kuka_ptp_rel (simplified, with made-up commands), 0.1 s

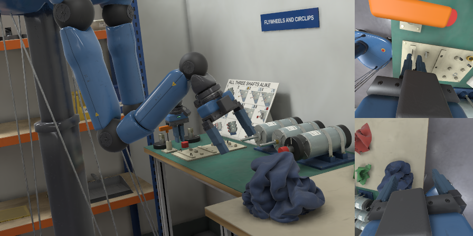R joints 12 6 125 0 -105 33, 506 -306 260, 43 -9 -90, -65 -72 -24, 94. L joints 73 -1 101 0 -98 51, 189 561 70, 2 4 -100, 83 56 4, 14. Torso joints 753. Camera 595 -1547 562, -19 97 -18, 98 17 -11

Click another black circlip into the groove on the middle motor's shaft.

L: PTP_REL {A1 0.19, A2 0.25, A3 -0.98, A4 0.02, A5 0.30, A6 -0.25}
